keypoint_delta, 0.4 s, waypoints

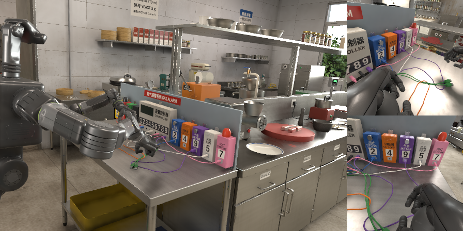R -106 443 1179, -18 87 46, 93 0 37, 10, tips 18 29 106, 17 65 108, 7 43 74, -10 40 66, -21 40 59. L -240 389 1462, 2 74 -67, -100 1 -3, 10, tips 17 -29 107, 17 -65 108, 6 -43 75, -10 -40 67, -22 -39 59. Base. Camera 526, 1 21 98, 100 -6 0

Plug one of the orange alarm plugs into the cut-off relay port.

R499500501496499497505499501t499500500i500500500m500500500r500500500l500500500 L499500501496500500505500500t499500499i500500500m500500500r500500500l500500500 B498590543
